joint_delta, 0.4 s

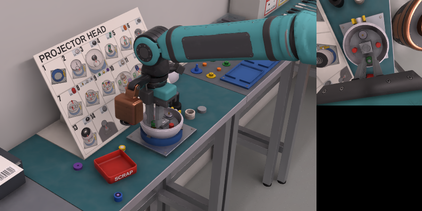R joints -8 1 108 0 71 -88, 649 85 74, 0 0 -100, -99 -11 0, 18. Camera -72 837 803, 57 -61 -55, -73 -69 1

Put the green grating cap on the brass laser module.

R500501498500502500515
